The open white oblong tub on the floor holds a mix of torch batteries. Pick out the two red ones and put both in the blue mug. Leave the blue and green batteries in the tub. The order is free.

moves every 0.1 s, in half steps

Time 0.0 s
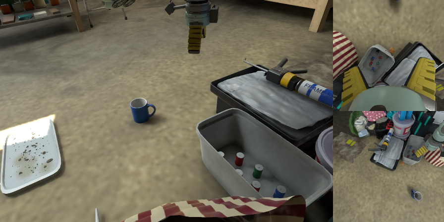C538 R521560411500600499527501596087e481514408

R500500500500500500460
R506506495500500500460
R516516484500500500460e509494505
R527528470e519492508
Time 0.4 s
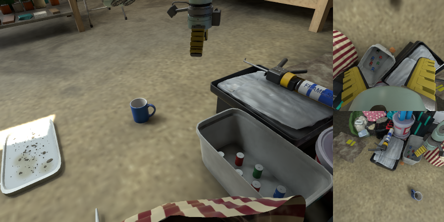C538 R522563409499600499527501596087e482513409

R537536460e531500503
R545546450500502500460e543514493
R554556443500502497461
R557560437500502497500
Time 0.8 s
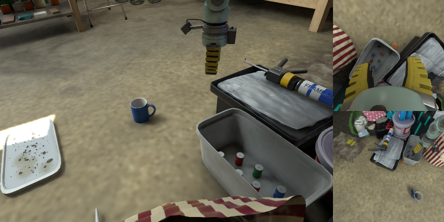C538 R532574398500600499528501596061e491516407

R559560433500504497500
R559560433
R559562433
R554558437500502500500
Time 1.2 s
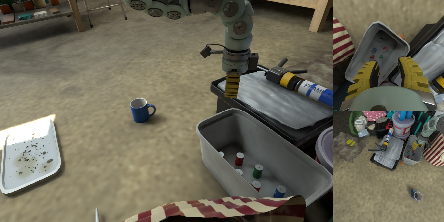C538 R544587385500600500530500595042e505525398

R548552442
R542544450500502497500
R535536458500502497500
R526530468
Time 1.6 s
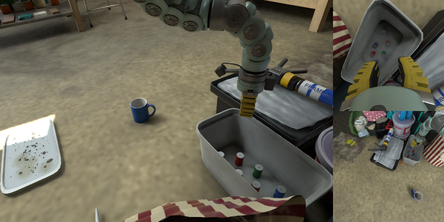C538 R552595376500600500531500595042e515530387

R519522476
R513514484
hold
hold
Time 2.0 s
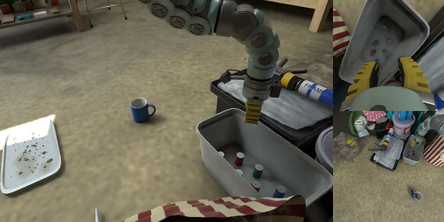C538 R555599372500600500531500595042e519531383

hold
hold
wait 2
R500508500e501506502
R500520500e501520502
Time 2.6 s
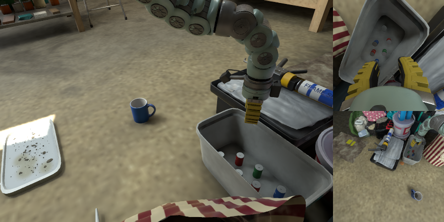C538 R555599372500600500531500595042e519531383

R500534500e501534502
R497546500e502544499
R497554500e502548496
R500552500e502546496
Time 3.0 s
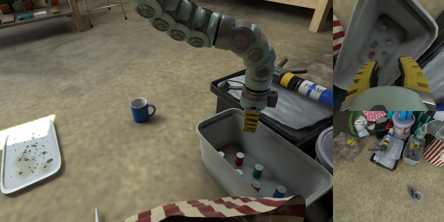C538 R555609372500600500531500595042e519540383

R500546500e502544499
R500542500e500542500
R500538500e500542500
R500538500e500542500
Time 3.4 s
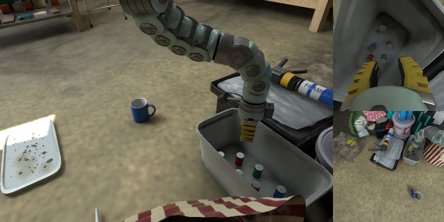C538 R555617372500600500531500595042e519549383

R500540500e500542500
R500544500e502542499
R500540500e500542500
R500540500e500542500
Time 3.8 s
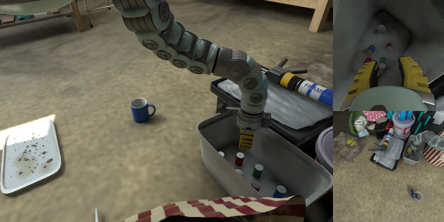C538 R555627372500600500531500595042e519558383

R500540500e500542500
R500538500e501540502
R500530500e498538504
R500518500e498526504
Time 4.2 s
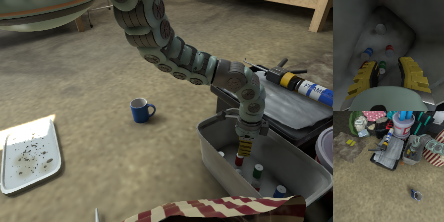C538 R555635372500600500531500595042e519566383

hold
hold
hold
hold
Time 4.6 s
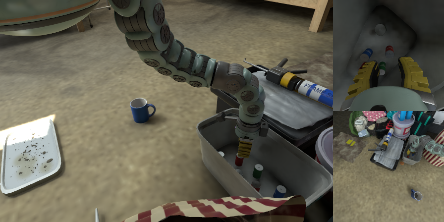C538 R555635372500600500531500595042e519568383

R500502500
hold
hold
hold
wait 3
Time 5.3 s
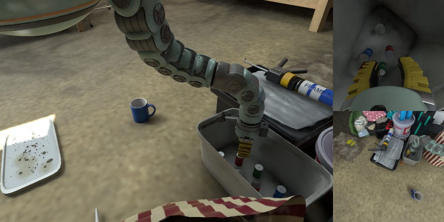C538 R555635372500600500531500595042e519568383

R497514503
R497528505
R494538508498500501500
R495540507
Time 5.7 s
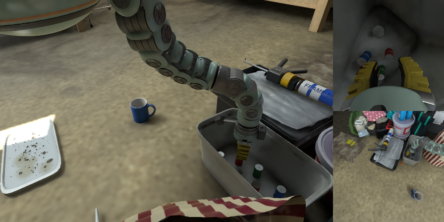C538 R554641373500600500531500595042e519569382

R497538505
R500534500500500500460
R499526498500500500460
R500518500502500499460
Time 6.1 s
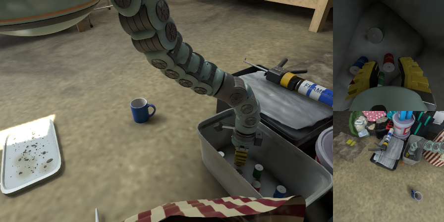C538 R554648374499600499531501595042e522571379

R500510500
hold
R498502501500500500465
hold
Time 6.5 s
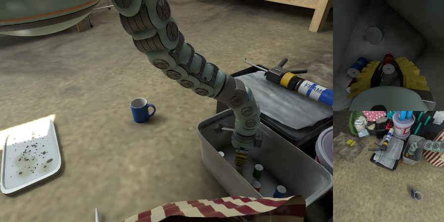C538 R554649374500600500531500595023e522571378

R500500500
hold
hold
hold
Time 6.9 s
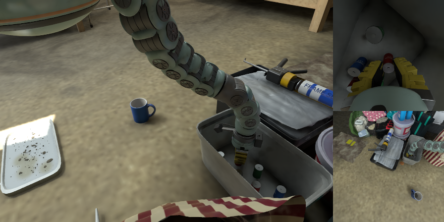C538 R554649374500600500532500595018e522571378

hold
R497488500
R496468501
R494446502
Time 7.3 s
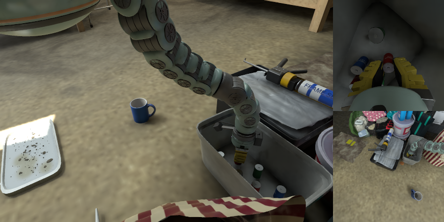C538 R553646374500600500531500595017e520571380

R492432506e478474546
R486420511e479464556
R481412518e477458557
R472408526
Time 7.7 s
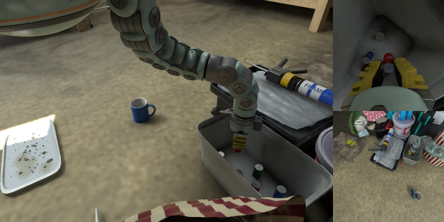C538 R551632375500600500531500595017e515564391

R462408536500502503500
R453414547501504504500
R445426556
R438440564501502504500
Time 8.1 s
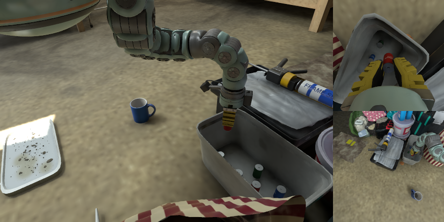C538 R541611384500600500533500594017e505554402

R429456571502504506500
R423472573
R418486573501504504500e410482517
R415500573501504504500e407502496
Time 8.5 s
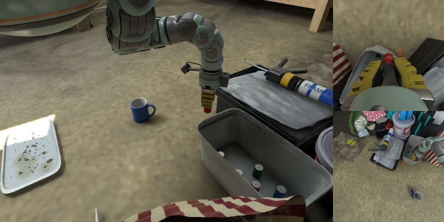C538 R526604399497600501536500593017e488548409

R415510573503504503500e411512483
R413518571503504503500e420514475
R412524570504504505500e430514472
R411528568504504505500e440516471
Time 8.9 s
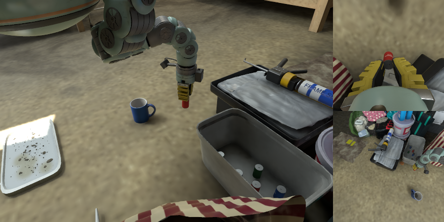C538 R508607414495600502538500592000e471551405

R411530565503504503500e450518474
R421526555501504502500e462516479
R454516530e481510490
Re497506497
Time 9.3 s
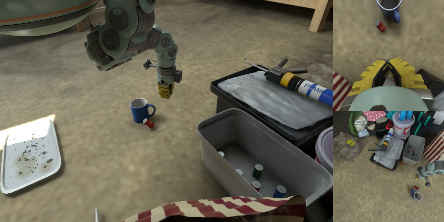C538 R493613425494600503540500592000e463554400

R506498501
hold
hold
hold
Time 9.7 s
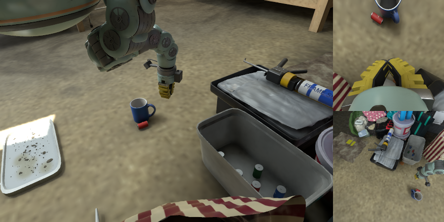C538 R494612425494600504540499592000e463554400

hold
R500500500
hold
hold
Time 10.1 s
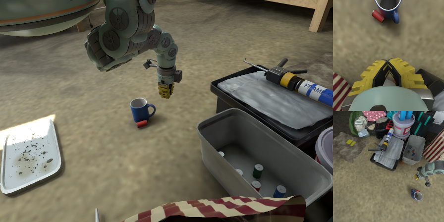C538 R493612425494600504540499592000e463554400

hold
R486512501501506502540e494506489
R473524502504512502540e488512479
R463532502507520502540e483516470
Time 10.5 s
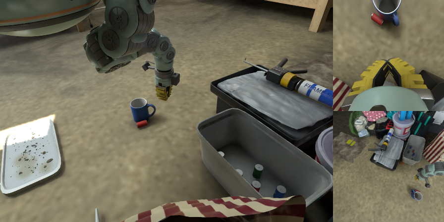C538 R490616425494600506546497589000e462555398

R457536501509530505540e480512470
R456538500509534508540e479508471
R460534502511536507540e480508475
R464532504511536507540e481508474
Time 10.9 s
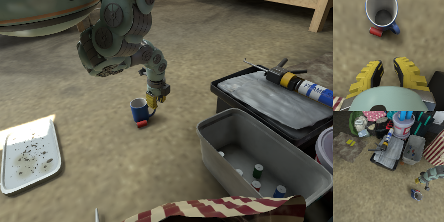C538 R481623426492599514566495575029e458558393

R463532502510534510538e484510477
R464532504512534511500e483506483
R466532502512534511500e481504490
R460534502509534511500e479506494
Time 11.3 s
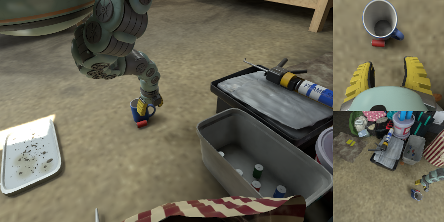C538 R473631426489596524583496555063e454559389

R460534502509534511500
R458536503509528511500
R460536502506522511500
R466530502502514506500
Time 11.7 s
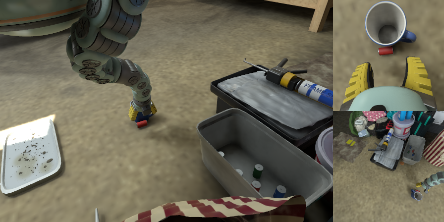C538 R465638427487594531592500538065e451562388

R476522502501506502500
R486512501
hold
hold
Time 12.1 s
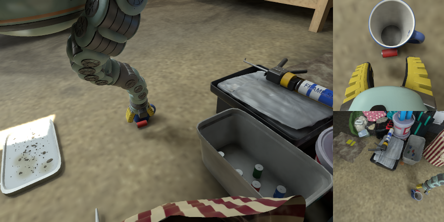C538 R462640427487594532593500537065e449563388

hold
R503516503
R504534507
R502546512
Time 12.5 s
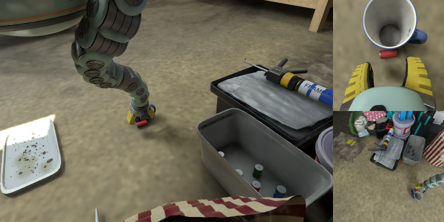C538 R462645428487594531593500537065e451566388

R500550513
R500546513
R499538511502500499500
R496530508
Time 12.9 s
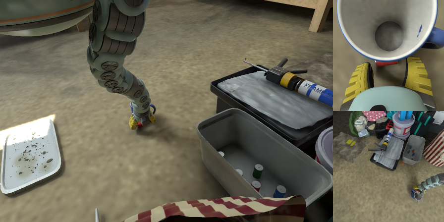C538 R462655431488594532593500537065e457572391

R497522505
R497512503
hold
hold
R500500500500500500460
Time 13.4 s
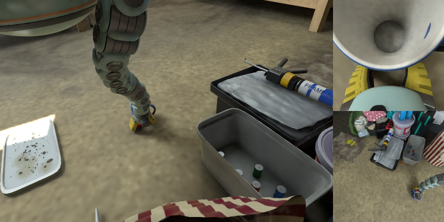C538 R461657431488594532593499537065e459574392

R500500500500500500460
R500500500500500500460
hold
hold
R500500500500500500460
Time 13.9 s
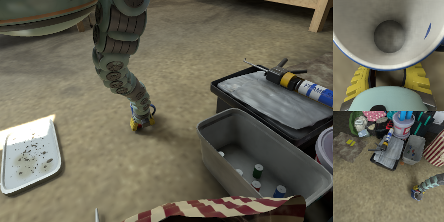C538 R461657431488594532593499537052e459574392

R500500500500500500460
R500500500500500500490
R500500500500500500490
R500500500500500500490
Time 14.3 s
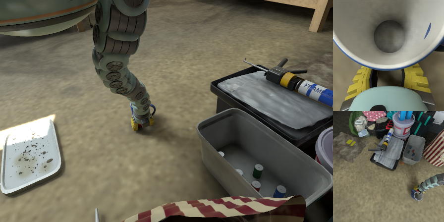C538 R461657431488594532593499537047e459574392

hold
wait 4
Re508506491
hold
R500500500e511508488
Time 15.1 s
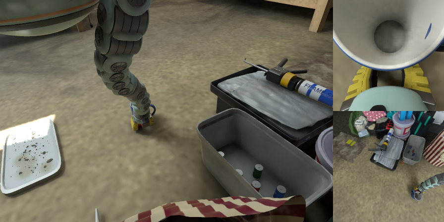C538 R462657431488594532593499537047e460575391

Re511508488
R497498500
R497488497e496498485
R498474494498500501500
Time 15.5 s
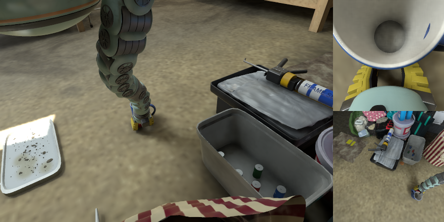C538 R462656431488594532593499537047e461575389

R501456492
R504440489
R504426492499498498500
R502420496495496497500
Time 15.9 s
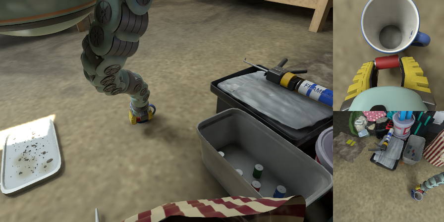C538 R462643429487594531593500538047e454568384

R502418509491496495500e475444510
R499422521486494493500e487450519
R494434536481492490500e498468535
R488452549475490489500e504484556
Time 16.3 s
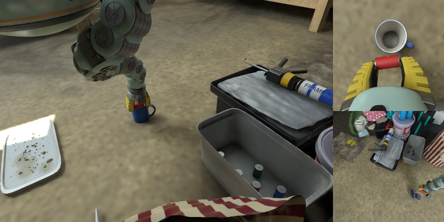C538 R462628432491597521591499542047e451558388

R487470557474488488500
R487486557475488489500
R491498546480492491500
R495502532484494493500
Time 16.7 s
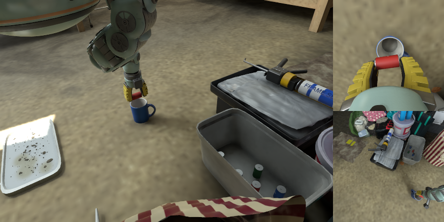C538 R459624443498600504588500548047e453558403

R500502516
hold
R500500497500500500500
hold
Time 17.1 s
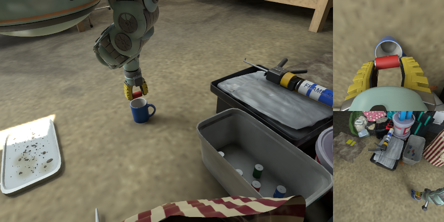C538 R459625445500600500587500550047e455558407

R498500501
hold
hold
hold
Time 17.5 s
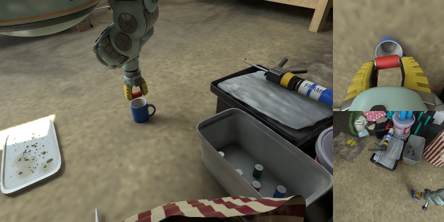C538 R459625445500600500587500550047e455558407

R501500502
hold
hold
hold
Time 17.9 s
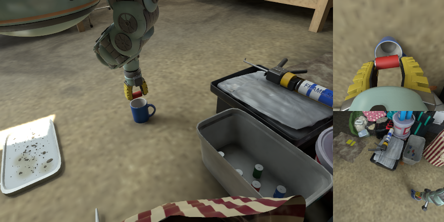C538 R459625446500600500587500550047e455558408

R502512499
R504526499
R504534499
R503532500
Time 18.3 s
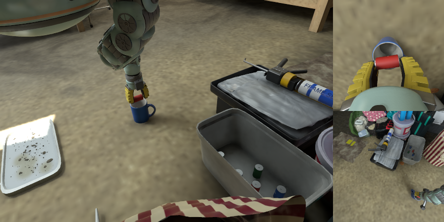C538 R460630445500600499587500550047e457560409

R502526499
R500520500503500500514
R499512498
hold
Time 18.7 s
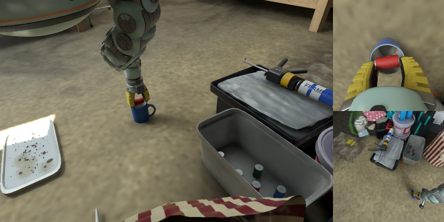C538 R460634445500600501587500550047e459563409

hold
hold
hold
hold
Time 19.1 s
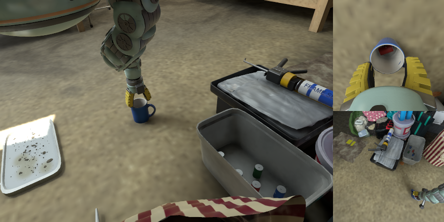C538 R460634445500600501587500550061e459563409

hold
hold
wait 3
R499500498
hold
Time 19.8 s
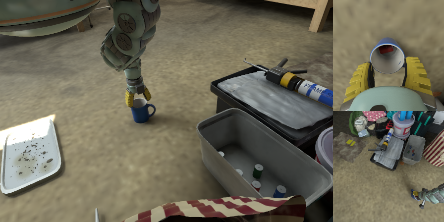C538 R460634445500600501587500550061e459563408

hold
hold
R515496490498500501479
R532490479
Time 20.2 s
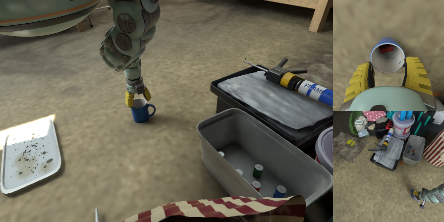C538 R461633445500600500587500550061e459563408

R546484465499498498500
R557478453499494498500
R567474440499492498500
R575472433499492498500
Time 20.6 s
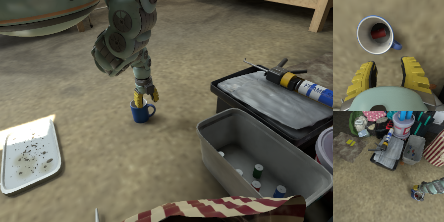C538 R472629435500600500585500552047e458562400

R579470432499490498500e520504452
R581470431497488497500e530510455
R583470434497488497500
R582470433499488498500
